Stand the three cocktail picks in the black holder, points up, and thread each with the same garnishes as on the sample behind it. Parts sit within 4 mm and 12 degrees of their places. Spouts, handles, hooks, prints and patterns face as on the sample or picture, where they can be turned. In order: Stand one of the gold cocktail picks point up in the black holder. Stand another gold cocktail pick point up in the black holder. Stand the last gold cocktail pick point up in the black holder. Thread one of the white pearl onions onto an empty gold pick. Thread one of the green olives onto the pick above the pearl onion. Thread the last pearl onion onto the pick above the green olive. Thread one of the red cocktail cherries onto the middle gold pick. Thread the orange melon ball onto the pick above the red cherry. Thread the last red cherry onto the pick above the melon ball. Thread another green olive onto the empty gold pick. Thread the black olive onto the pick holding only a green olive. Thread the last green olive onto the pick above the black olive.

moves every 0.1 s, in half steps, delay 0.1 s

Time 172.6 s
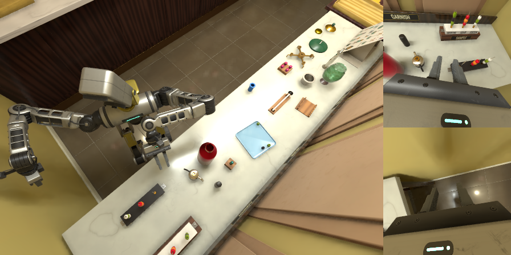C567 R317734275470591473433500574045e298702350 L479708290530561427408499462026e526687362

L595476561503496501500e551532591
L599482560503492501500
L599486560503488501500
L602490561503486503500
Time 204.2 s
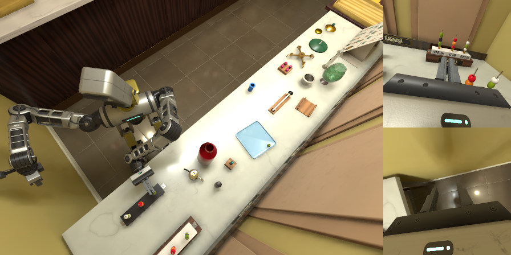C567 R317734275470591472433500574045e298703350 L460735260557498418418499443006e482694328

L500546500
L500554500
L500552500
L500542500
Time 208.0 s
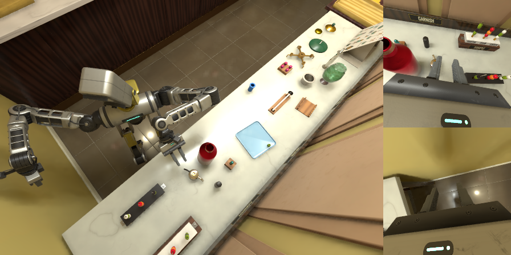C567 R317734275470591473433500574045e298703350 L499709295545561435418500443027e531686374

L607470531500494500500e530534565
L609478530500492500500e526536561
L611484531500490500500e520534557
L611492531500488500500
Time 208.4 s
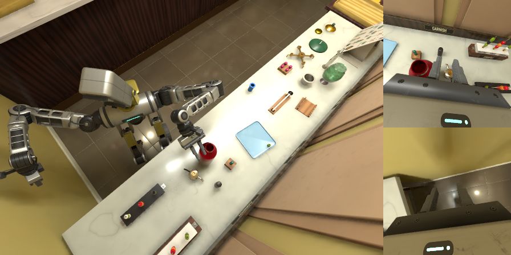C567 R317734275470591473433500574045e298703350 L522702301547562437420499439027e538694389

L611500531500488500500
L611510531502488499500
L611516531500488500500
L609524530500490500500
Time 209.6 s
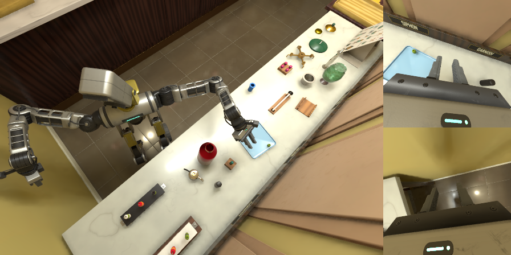C567 R317734275470591473433500574045e298703350 L590720320560562449435500424027e543717412

L585570531
L583572530
L581574530
L576572528
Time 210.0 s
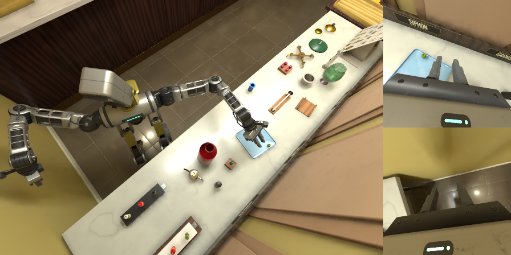C567 R317734275470591473433500574045e298703350 L608735327561562450436500423027e542721415

L571572526
L563566524e503498486
L556560523e503498481
L543544517e503498481
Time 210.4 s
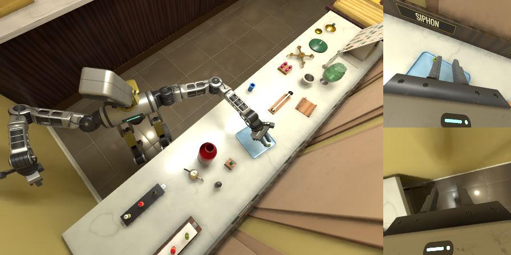C567 R317734275470591473433500574045e298702350 L624750332561562450436500423027e543722414

L528528510
L512512504
hold
L500500500
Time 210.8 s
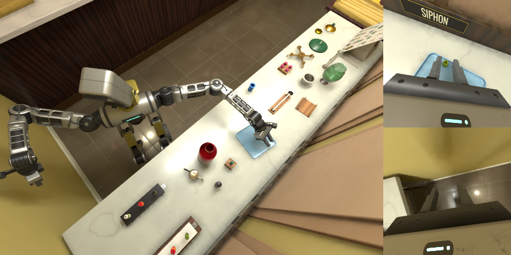C567 R317734275470591473433500574045e298702350 L630757335561561450436500423027e543722411

hold
hold
L503508497500504500500
L506516493500508500500
L509526490500510500500
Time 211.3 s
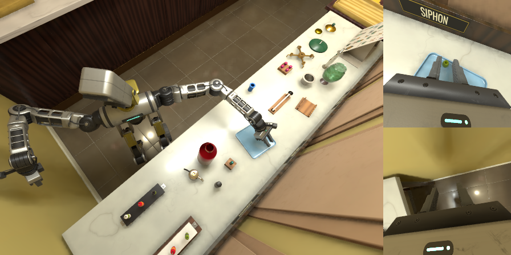C567 R317734275470591473433500574045e298702350 L631758334560561449435500424027e544722411

L510532492500510500500
L507530495500508500500
L503522497
L500512500
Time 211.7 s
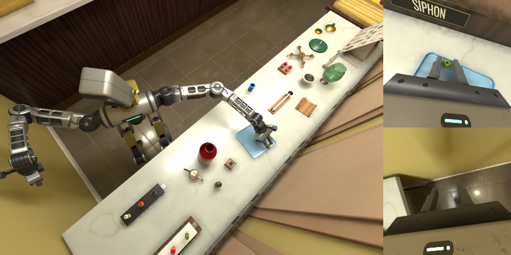C567 R317734275470591473433500574045e298702350 L632764333557561445430500428027e544723407

hold
hold
L500500500
L500500500500500500489
hold
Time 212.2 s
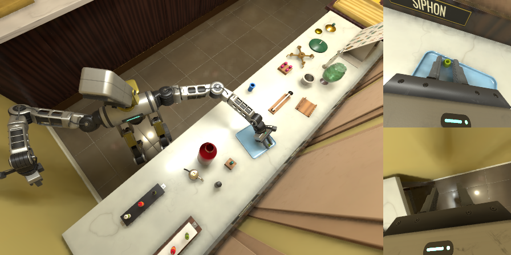C567 R317734275470591473433500574045e298702350 L632765333557561445430500428027e544723407

hold
hold
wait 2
L497486497
L491470493
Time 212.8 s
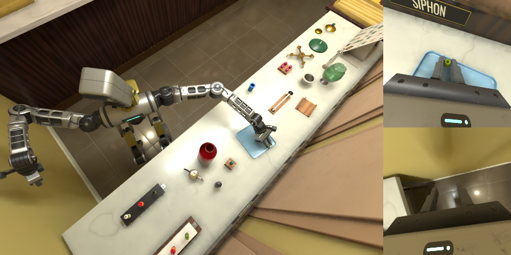C567 R317734275470591473433500574045e298702350 L632765333557561445430500428018e544723407

L474450484
L455434475
L439422466
L429418462
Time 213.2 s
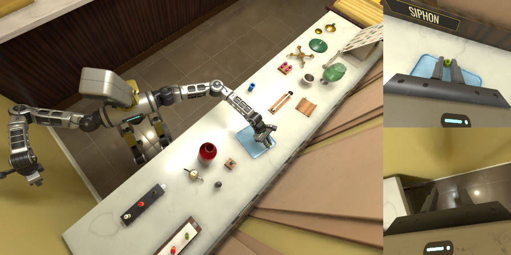C567 R317734275470591473433500574045e298702350 L627756330557561445430500428018e544722410

L424420459501502502500
L422422460501504502500
L418428462
L415430460500504500500
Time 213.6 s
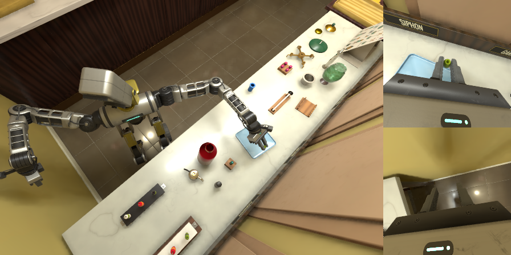C567 R317734275470591473433500574045e298702350 L609737321556562444429500429018e543719412

L413434459500506500500e499474487
L408438459e499472487
L405442462500504500500
L403448461501506502500
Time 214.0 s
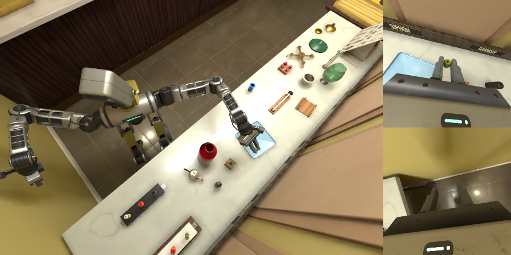C567 R317734275470591473433500574045e298702350 L589722312554561443427500431018e543714409

L403452461501506502500
L398454461500506500500
L396460460500506500500
L396464460500506500500e493460462
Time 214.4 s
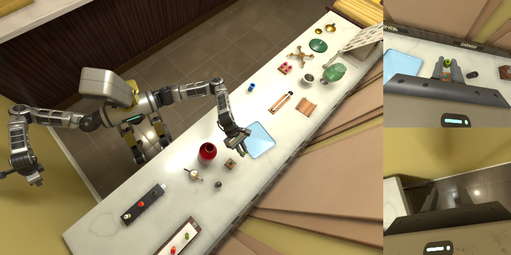C567 R317734275470591473433500574045e298702350 L568712304552562441425500434018e543708401

L394470460500506500500e490456459
L393474463501506502500e489458455
L390482462501506502500e486460449
L390488462500506500500e480460445
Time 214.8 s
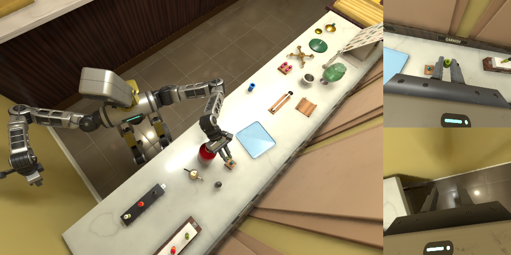C567 R317734275470591473433500574045e298702350 L548707297549562439422500437018e541701394

L388494463500506500500e477460442
L388498463e471458438
L388504463498504501500
L390510462500504500500
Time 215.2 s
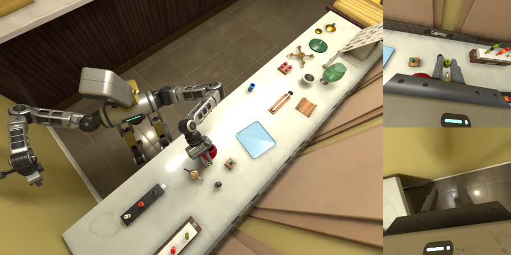C567 R317734275470591473433500574045e298702350 L524705290547562437420500440018e536692382

L390516462500504500500
L391522464500504500500
L393530465e447474431
L395534464
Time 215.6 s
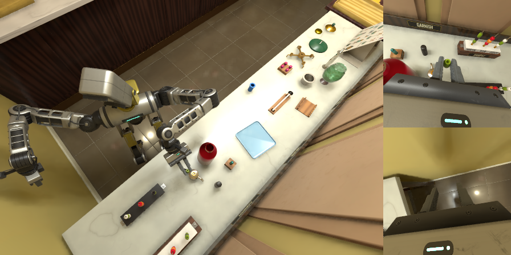C567 R317734275470591473433500574045e298703350 L501708282546561436418500442018e527686367

L396540466
L396544466
L403548467
L408550468500502500500
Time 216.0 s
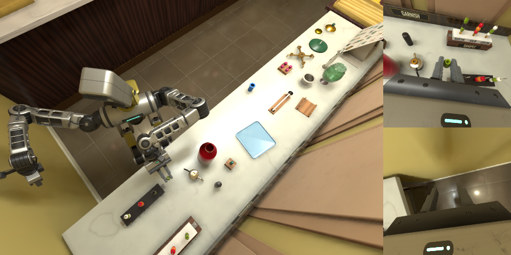C567 R317734275470591473433500574045e298703350 L476718274546561436418500442018e509683347

L415552471e431510446
L426548476
L446536483
L467522487
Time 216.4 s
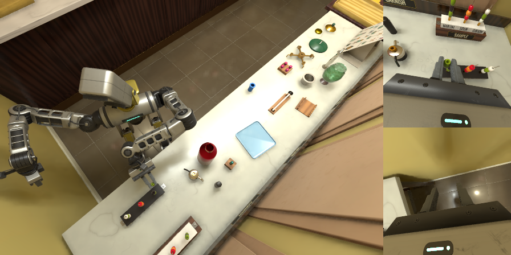C567 R317734275470591473433500574045e298703350 L459728268545561435418500443018e496686337

L484510493
hold
hold
hold
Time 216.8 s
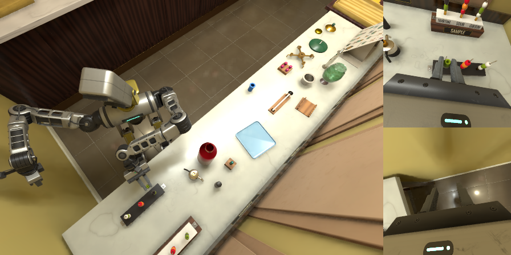C567 R317734275470591473433500574045e298703350 L456730267545561435418500443018e494686336

hold
L510502487
L518502476
L519504473
L515504479
